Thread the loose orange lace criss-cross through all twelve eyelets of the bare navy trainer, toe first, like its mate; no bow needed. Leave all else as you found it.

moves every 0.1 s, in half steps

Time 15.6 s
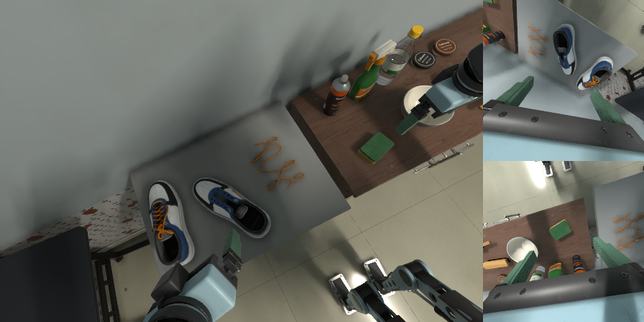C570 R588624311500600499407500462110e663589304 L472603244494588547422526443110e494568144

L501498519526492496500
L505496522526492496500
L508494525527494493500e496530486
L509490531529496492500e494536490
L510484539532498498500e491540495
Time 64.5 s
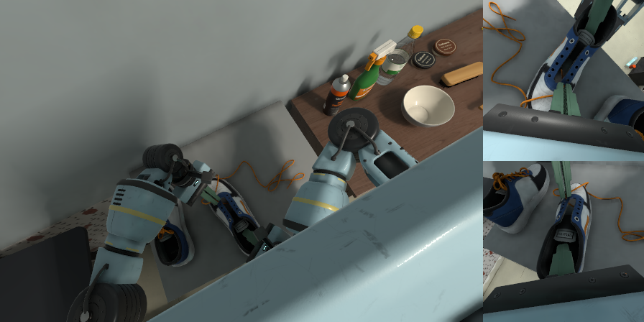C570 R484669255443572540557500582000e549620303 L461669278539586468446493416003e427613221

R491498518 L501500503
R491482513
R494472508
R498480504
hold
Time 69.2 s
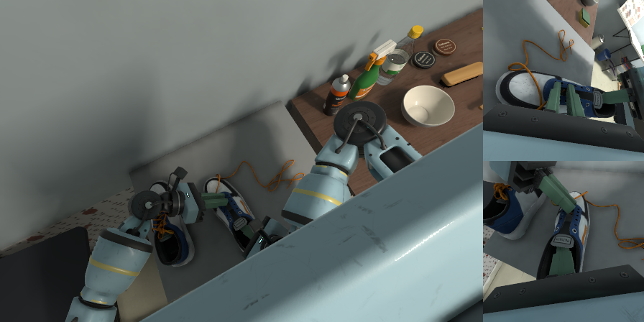C570 R482666259443572540557500582000e550617304 L468668278577562514549456425013e408623196

L500508500
L500506500
L500500500
hold
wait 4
L498500499
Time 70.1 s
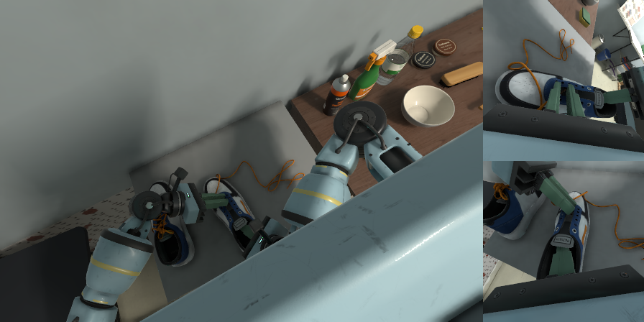C570 R482666259443572540557500582000e550617304 L468668278577562514549456425013e408623196

L498502499
L498504499
L500506500
L500500500
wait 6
L498502499
L500504500
L500506500
L500500500
hold
hold
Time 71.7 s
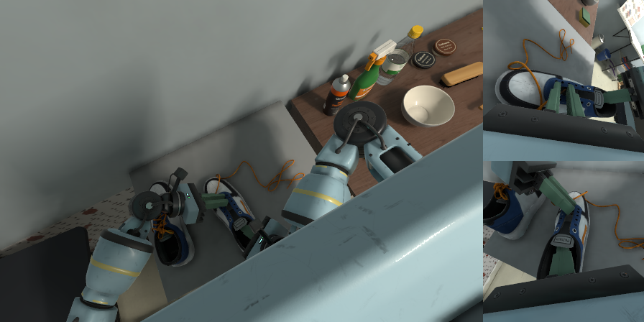C570 R482666259443572540557500582000e550617304 L468668278577562514549456425013e408623196

hold
hold
hold
hold
L499502502
L500504500
L500506500
L500500500
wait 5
L500502500
L500504500500500500496
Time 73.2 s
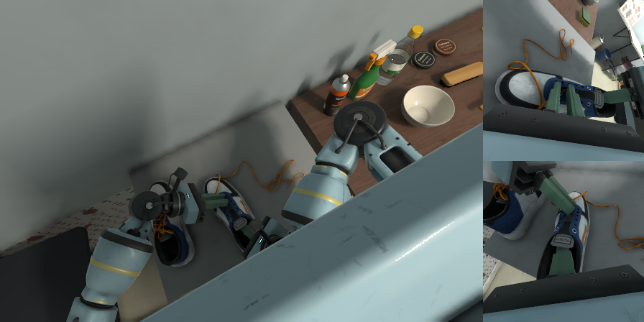C570 R482666259443572540557500582000e550617304 L468668278577562514549456425013e408623196

hold
hold
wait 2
L503500499
L503502499500500500492
hold
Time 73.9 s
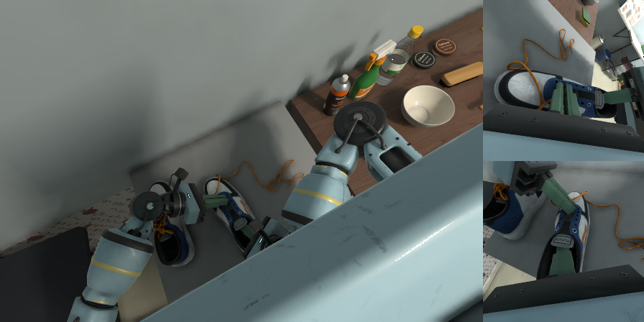C570 R482666259443572540557500582000e550617304 L468668278577562514549456425000e408624196

hold
L501506498
hold
hold
hold
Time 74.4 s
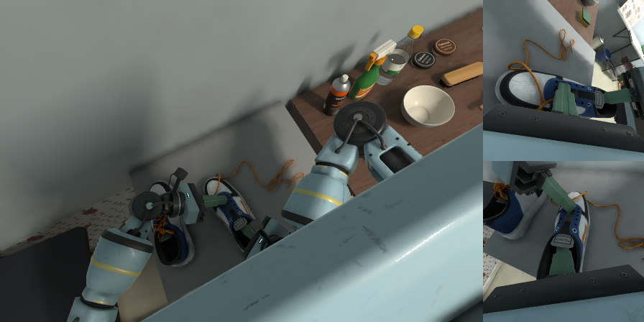C570 R482666259443572540557500582000e550617304 L468668278577562514549456425000e408624196

hold
hold
hold
L499498502
L496490503500502500513
L496484503
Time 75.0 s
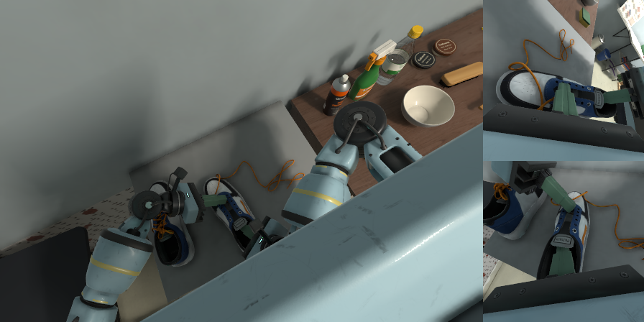C570 R482666259443572540557500582000e550617304 L468668279577562514549456425000e408623197

L497486501500500500500
L500492500
hold
hold
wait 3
L500502500502500501500
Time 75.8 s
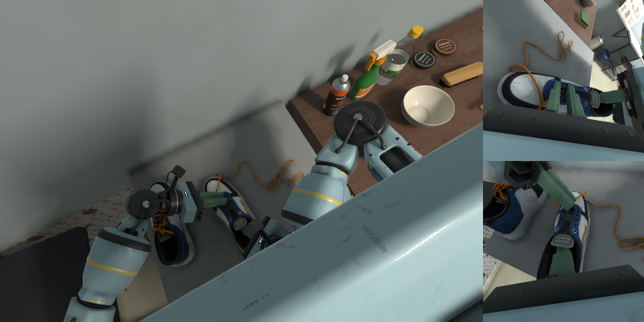C570 R482666259443572540557500582000e550617304 L468665279577562514549456425013e408622197

L504506497506500505500
L506508496508500506500
L504508497506500505500
L502510496505500503500
L502510496
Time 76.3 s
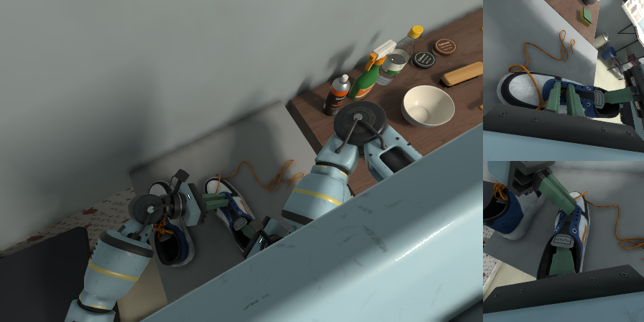C570 R482666259443572540557500582000e550617304 L469668278574564517550463422013e407623195

L502508496
L503506499
L503508499
L501508498
L500500500
hold
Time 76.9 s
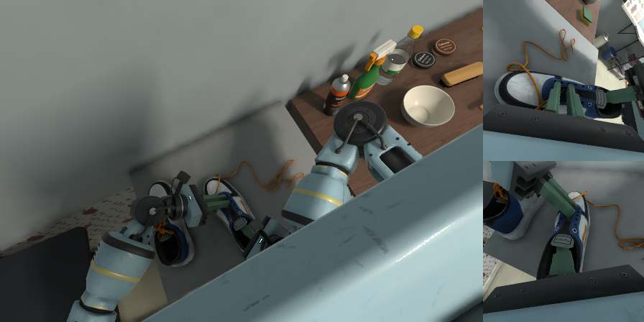C570 R482666259443572540557500582000e550617304 L469669278575564517550463422013e407624194

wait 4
L500502500
L500502500500500500496
L500504500
hold
hold
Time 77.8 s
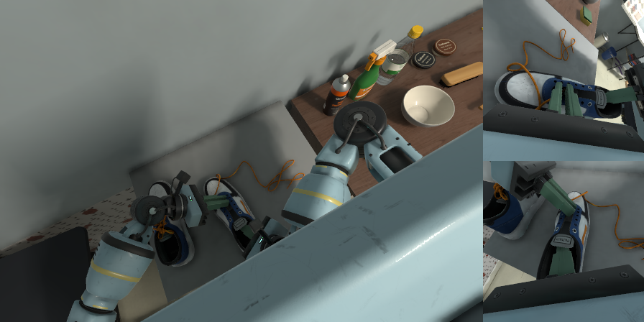C570 R482666259443572540557500582000e550617304 L469669278575564517550463422008e407624194

hold
hold
L500504500499500502495
hold
hold
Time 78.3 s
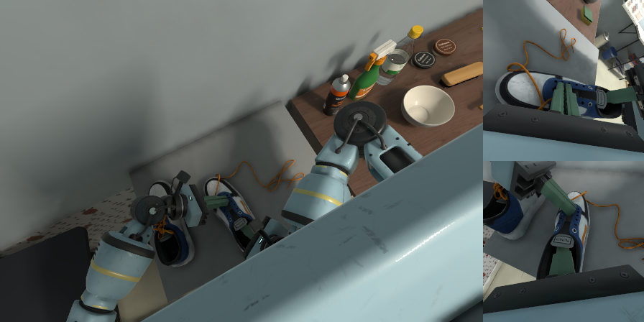C570 R482666259443572540557500582000e550617304 L469669278574565517551463422003e407623195

L501504498
hold
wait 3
R501508498 L500500500498500499500
R503514495 L498496499500498496500
R505518496 L496492500506494488500
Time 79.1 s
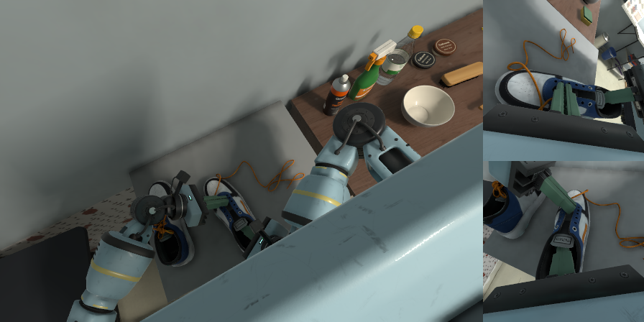C570 R482667259443572540557500582000e550619304 L469669278575564517551462423003e407624194

R505518496 L493492501515490480500
R502512496 L495490502518486473500
L498488504519486472500
L501488507512490481500
R503500499 L506490510
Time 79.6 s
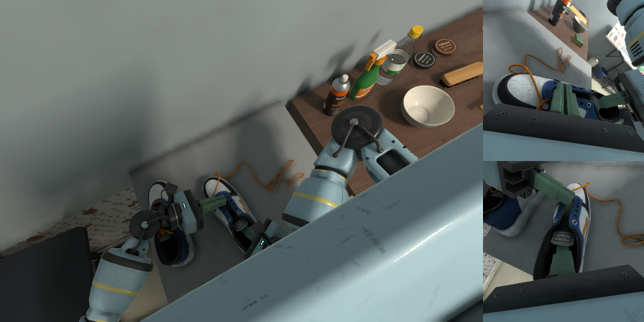C570 R482670258443572540557500582000e550620303 L469666278583544533551462423003e407633185

R510494489 L509490509498502504500
R515490480 L505492507494504508500
R510490485 L502494505
L500500500498502504500
hold
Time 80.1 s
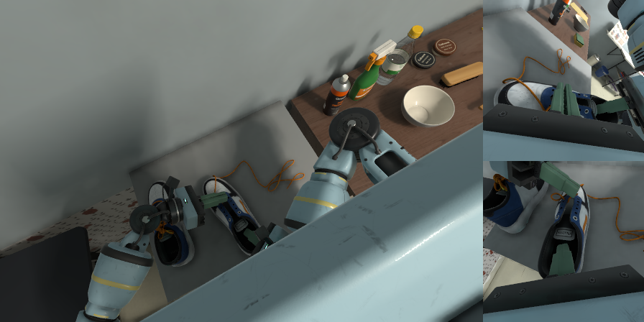C570 R484668255443572540557500582000e549621303 L470665280582548531551462423003e407630189

R500500500 L500500500
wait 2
L502500501
R502500501
L502500501
hold
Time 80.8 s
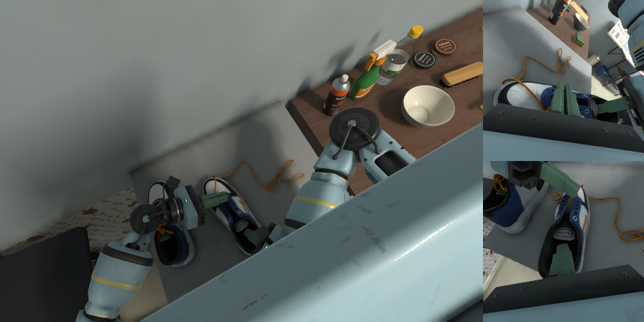C570 R485668255443572540557500582000e549621303 L470665280582548530551462423003e407630189

hold
hold
R500484500
R496464503e495474504
R484444514e497456510
R476434528498500499516e507450513
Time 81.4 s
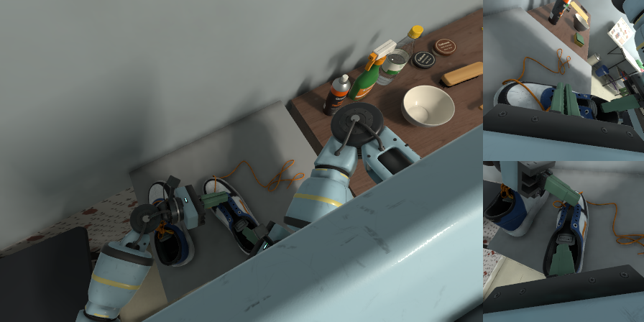C570 R484663256443572540557500582000e549616304 L470664280582548530551463423003e407630189

R492446546496504495500e532456521
R517464563492510489500 L500498500
R538482574489512486500
R548488577489510486500
R540496561492494489500
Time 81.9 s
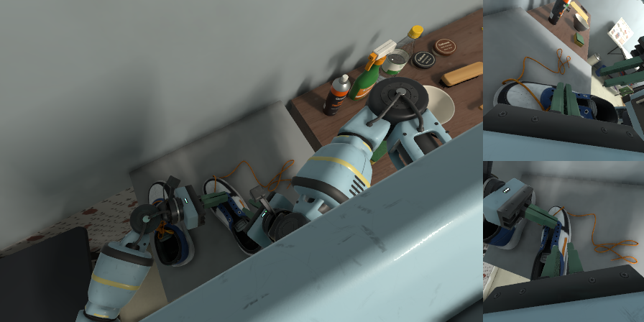C570 R488652273453580538563500578016e565607310 L470664280582548530551462423003e407630189

R526498545496476494500
R522500536500468496500e586482504
R525500531502468496500e581482499
R527502525500468496500e577486495
R530504520500468496500e573488493
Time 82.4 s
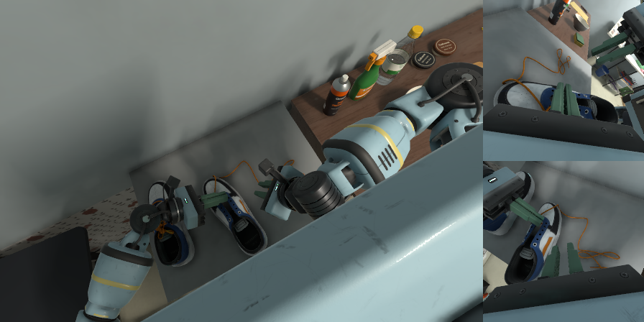C570 R495652282449583524541498591016e588603311 L470664280582548530551462423003e407630189

R530504516500468496500
R533504510500468496500
R532502508500468496500
R531504505500468496500
R525504508500468496500
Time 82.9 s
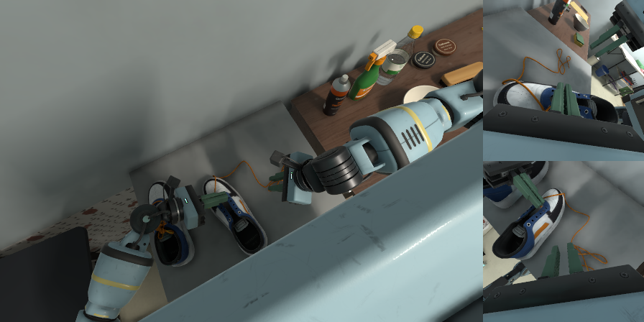C570 R504653285448585509512497599016e605601308 L470664280582548530551462423003e407630189

R521506511500468496500
R519506512500468496500
R519506512500468496500
R519506512500468496500e520494492
R519508512500468496500e514492494
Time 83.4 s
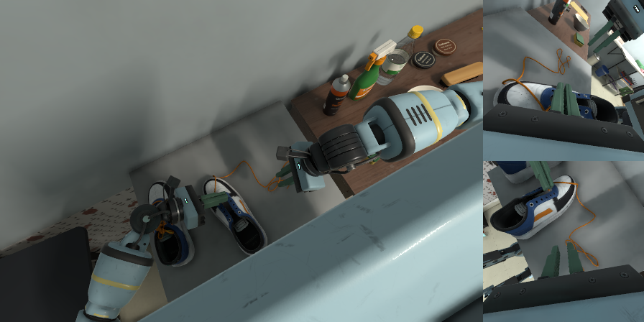C570 R509654288450587495485497599016e612600305 L470664280582548530551462423003e407630189

R519508512500468496500
R519510512500468496500
R520510513500468496500
R520512513501468494500
R520512513501468494500
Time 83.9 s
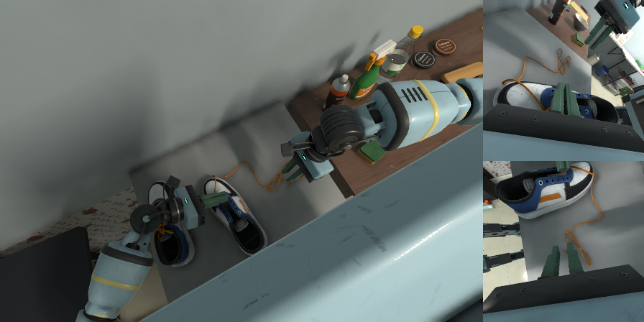C570 R514657291458589480454499589016e614600304 L470664280582548530551462423003e407630189

R520512515500468496500 L500500500
R520516517499468497500
R520524517497470501500
R519548516495472504500
R518574518495474506500e496526500
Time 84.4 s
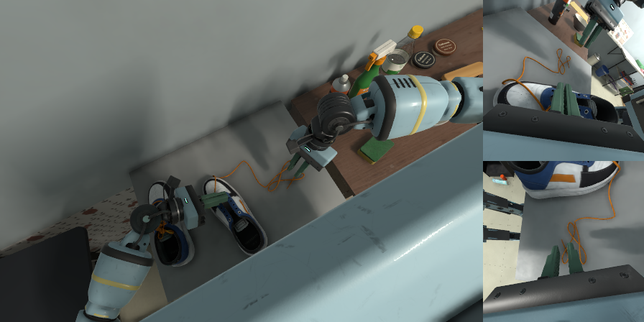C570 R520664296466588467431500572016e614603304 L470664280582549530551462423003e407630189

R518594518492474507500e487532503
R518596518492476507500
R512564511495486504500
hold
hold
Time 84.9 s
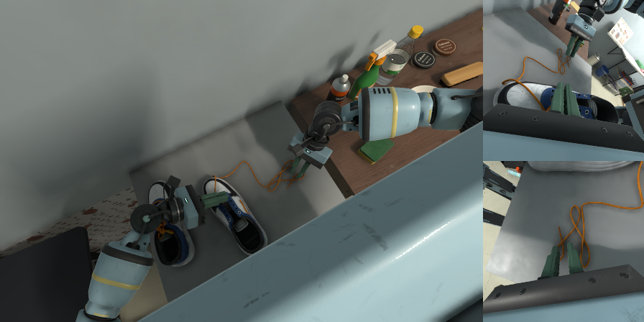C570 R523681299468585457420500560016e611610305 L470664280582549530551462423003e407630189

hold
hold
hold
hold
R499500502
hold
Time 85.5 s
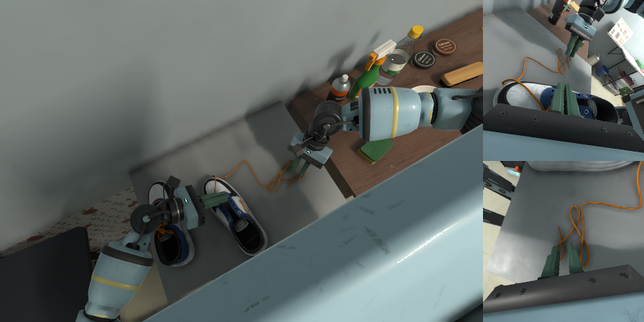C570 R523681299468585458420500560016e611610305 L470664280582548530551462423003e407630189

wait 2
R499502497500500500497
R497504496
R494506495
R494508495
R494508495
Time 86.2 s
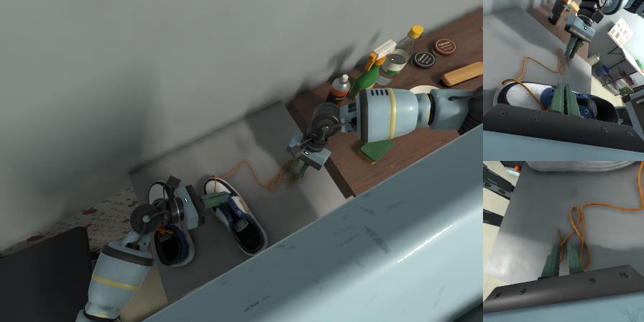C570 R522682298468585458420500560016e610610305 L470664280582548530551462423003e407630189

R496508495
R497510496
R498510499
R500510500
R500508500
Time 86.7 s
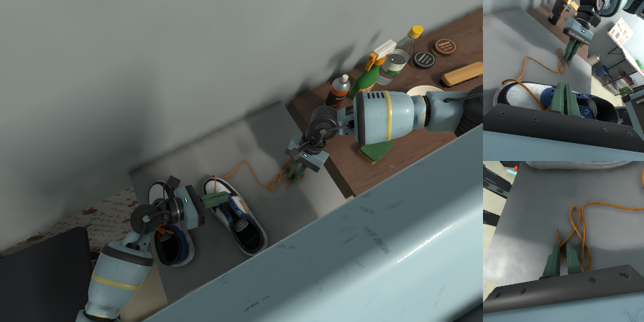C570 R521685298468585458420500560013e609611305 L470664280582548530551462423003e407630189

R500508500
R500500500
hold
hold
hold
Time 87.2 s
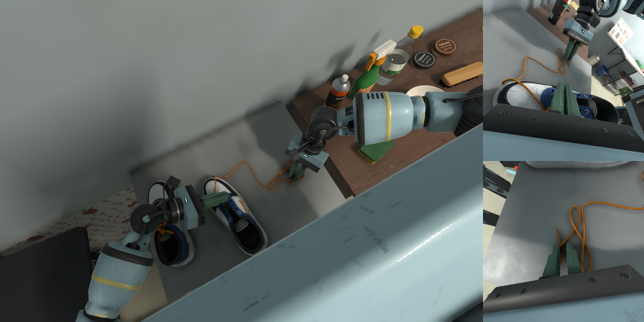C570 R521685298468585458420500560013e609612305 L470664280582548530551462423003e407630189

hold
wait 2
R504500502500498500500
R505500503
R504502502
R502504501
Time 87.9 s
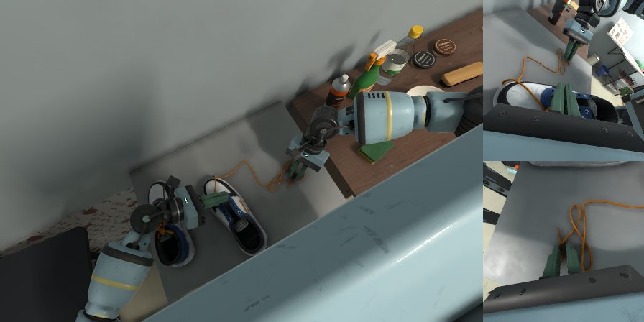C570 R522685298468585457420500560013e610612305 L470664280582548530551462423003e407630189

R500508500
R500500500
hold
hold
hold
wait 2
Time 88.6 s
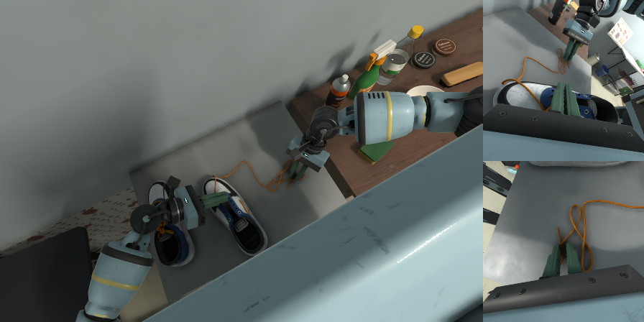C570 R522685298468585457420500560013e610612305 L470664280582548530551462423003e407630189

R500500500500500500493
hold
hold
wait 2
R503500499
hold
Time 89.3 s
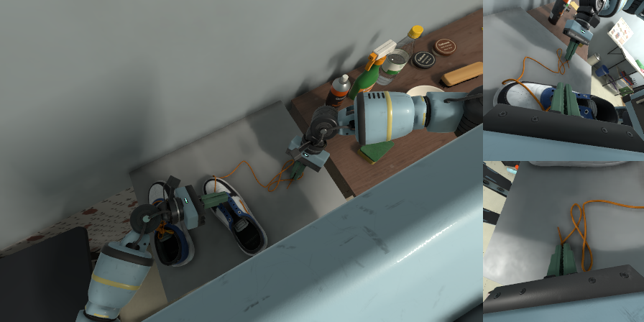C570 R522685298468585457420500560003e610612305 L470664280582548530551462423003e407630189

R501502498
hold
hold
R510496512514498491500
R518488525525498482500 L500500500502498501500
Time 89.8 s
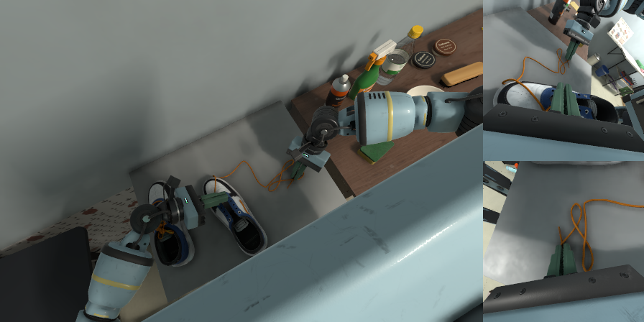C570 R523685299471587460419500559003e610611305 L470664280582548530551462423003e407630189

R522460532529500479500 L500496504507492508500
R522438532526502480500 L500494509511484514500
R519430528518510487500 L501490512513480518500
R516436522509518496500 L502490514515478519500
R511448519500526504500 L504488518515478519500
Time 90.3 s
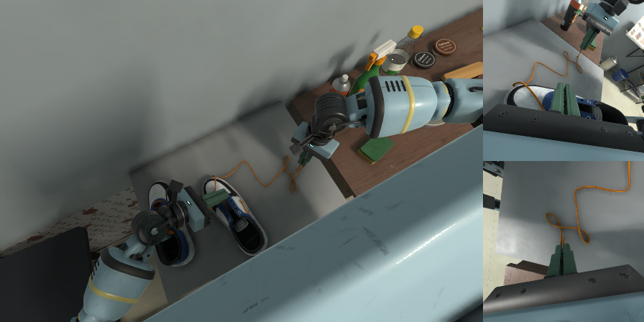C570 R528671306481596480424499565003e613603304 L470663283570554546565477428003e404625186

R507456517494530508500 L507488522515478519500
R506462514490532511500 L508486524515478519500
R506466514492534512500 L508484524513480518500
R507474513492534512500 L509484527508478515500
R503478511491532513500 L509484534501476512500
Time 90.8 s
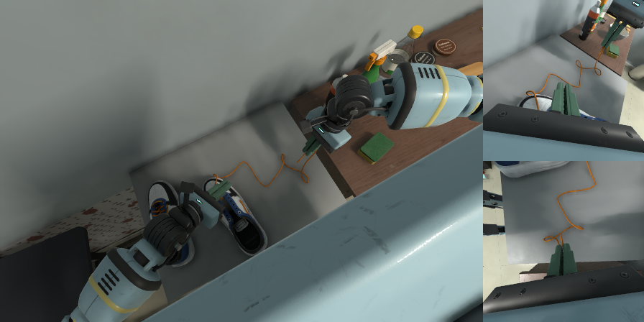C570 R530661310468593481444498583003e622601300 L472659288552557563579497438003e403615190

R503484508489532512500 L512482547494472508500
R501490507492530512500 L511480557490470506500
R500496504496520507500 L511480562487470507500
L509478565487470507500
L505478565491474504500
